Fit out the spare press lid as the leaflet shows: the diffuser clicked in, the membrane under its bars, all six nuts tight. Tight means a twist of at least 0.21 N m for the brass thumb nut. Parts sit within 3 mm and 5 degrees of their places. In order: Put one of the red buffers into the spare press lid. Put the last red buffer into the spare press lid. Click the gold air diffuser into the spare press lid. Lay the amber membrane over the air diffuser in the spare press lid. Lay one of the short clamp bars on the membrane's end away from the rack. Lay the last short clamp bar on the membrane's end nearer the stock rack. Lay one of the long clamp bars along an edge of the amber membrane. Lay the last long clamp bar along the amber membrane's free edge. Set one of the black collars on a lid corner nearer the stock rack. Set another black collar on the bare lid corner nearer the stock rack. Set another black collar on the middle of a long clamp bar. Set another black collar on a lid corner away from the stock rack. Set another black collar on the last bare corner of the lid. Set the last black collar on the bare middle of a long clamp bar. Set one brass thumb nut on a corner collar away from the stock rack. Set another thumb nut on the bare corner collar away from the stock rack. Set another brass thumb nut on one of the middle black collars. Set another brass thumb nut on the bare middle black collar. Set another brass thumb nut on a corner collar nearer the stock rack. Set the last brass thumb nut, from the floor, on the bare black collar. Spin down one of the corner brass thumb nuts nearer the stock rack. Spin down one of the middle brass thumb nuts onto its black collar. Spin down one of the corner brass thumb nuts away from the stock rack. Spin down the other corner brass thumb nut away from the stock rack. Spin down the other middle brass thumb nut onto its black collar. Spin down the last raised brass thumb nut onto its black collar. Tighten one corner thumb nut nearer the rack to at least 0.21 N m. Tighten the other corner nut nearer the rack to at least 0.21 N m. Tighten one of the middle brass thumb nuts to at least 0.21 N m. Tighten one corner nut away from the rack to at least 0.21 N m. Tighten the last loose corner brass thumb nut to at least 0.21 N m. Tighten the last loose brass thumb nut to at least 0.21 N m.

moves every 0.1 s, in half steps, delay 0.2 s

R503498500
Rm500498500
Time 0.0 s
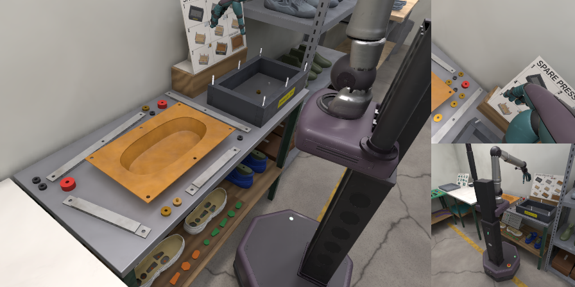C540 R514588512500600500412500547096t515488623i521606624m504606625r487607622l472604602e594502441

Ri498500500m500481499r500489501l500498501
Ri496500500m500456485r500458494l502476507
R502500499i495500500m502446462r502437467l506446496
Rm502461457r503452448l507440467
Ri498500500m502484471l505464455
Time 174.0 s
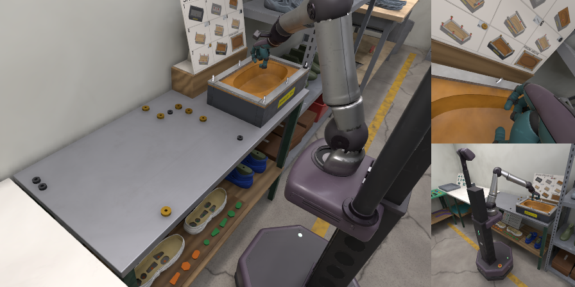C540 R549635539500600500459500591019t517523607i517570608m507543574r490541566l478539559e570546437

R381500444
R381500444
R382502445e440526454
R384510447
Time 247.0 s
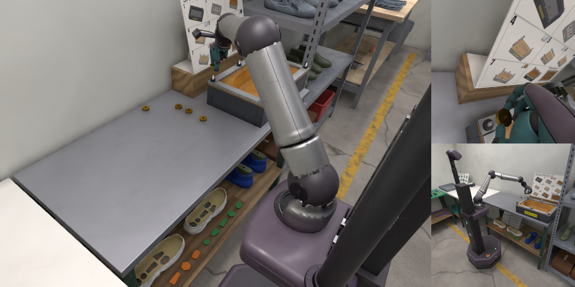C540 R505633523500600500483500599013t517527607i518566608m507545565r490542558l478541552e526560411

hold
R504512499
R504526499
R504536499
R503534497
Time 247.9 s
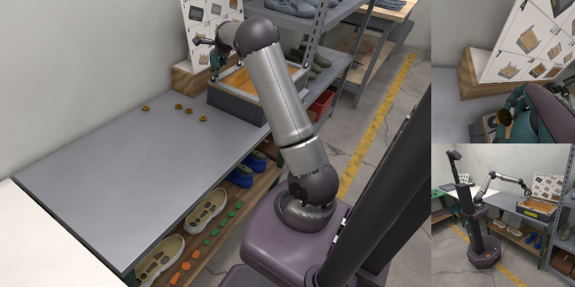C540 R506639523500600499483501599013t517527607i518566608m507545565r490542558l478541552e525562412

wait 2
R502500499
R502504499
R502510499
R502512499
R502512499
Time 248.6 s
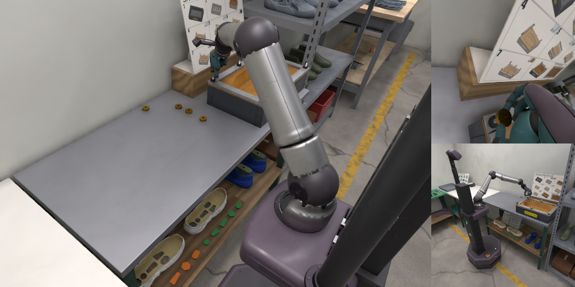C540 R506640523500600500483500599013t517527607i518566608m507545565r490542558l478541552e525562412

R502512499
R500512497
R500510497
hold
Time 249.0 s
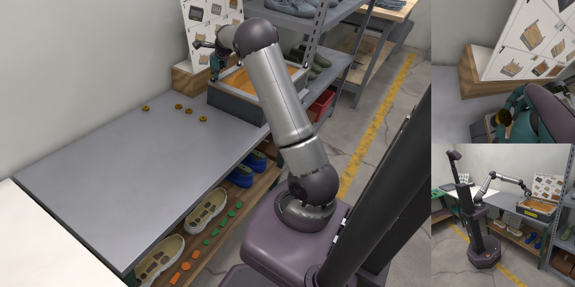C540 R506642523500600499483500599013t517527607i518566608m507545565r490542558l478541552e525562413

hold
R502500499t500501499i500496498
R502498499t500501500i500499500
Rt500499500i500501500
R499494498i500501500
R488482492501502502500t500497500i500503500
R470470483500504503500t499494501i499507500m500500501r500500501l500500501
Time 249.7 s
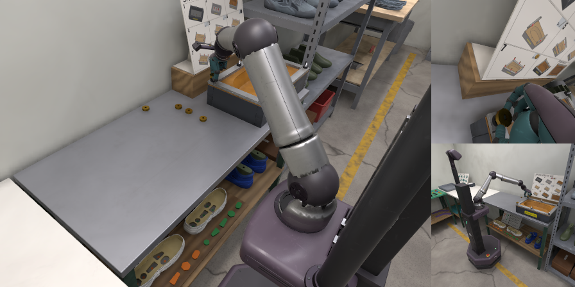C540 R506644522500600500483500599014t517526607i517566608m507545565r490542558l478541552e525563413

R439478468500508506500t499493500i499508499m500499505r500500503l500499504
R414494458501510507500t499497499i499505499m500500506r500499504l500499503
R396510449501512510500i500501500m500500506l500500503
R391514446501514510500m500499504r500500502l500500503
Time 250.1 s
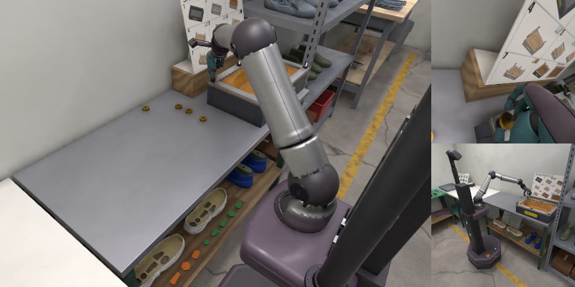C540 R501640520498600500486500599023t517520607i517573608m507544566r490542559l478540554e523562410

R389516447499514511500i500499500m500499503r500500502l500500502
R388518448498512510500l500500502
R389524456498512510500r500500502l501500501
R387530463501512510500r500500502
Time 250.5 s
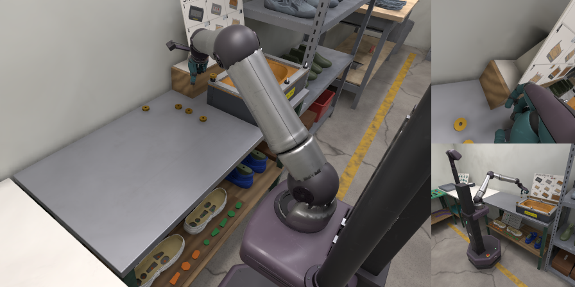C540 R481642511492600500493499600024t516520606i517574608m507543573r490541563l478540558e513564402

R389538471501514510500l501499501
R388544477501514510500r500499502
R392548484501514510500
R396550489501512510500
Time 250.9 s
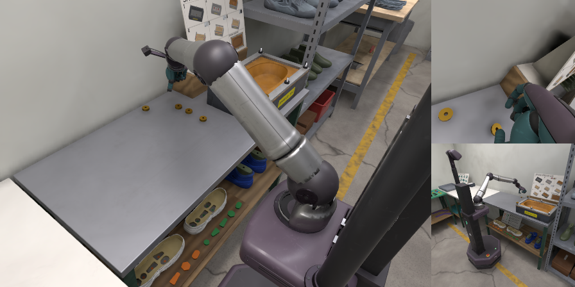C540 R461648504486599500501500600024t516520606i516574608m507543574r490541565l479540559e502572397

R417552495501508510500
R441550498501506507500
R469536500
hold
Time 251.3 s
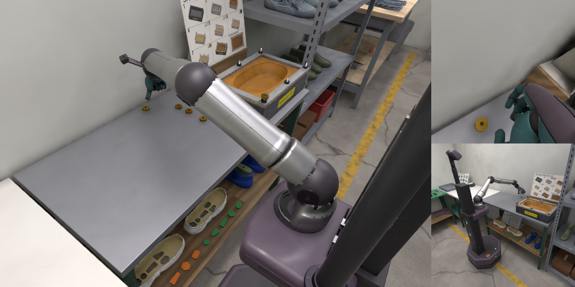C540 R442657502481598502509500600024t516520606i516574608m507543574r491540566l479539560e493585397

R498502501
hold
hold
hold
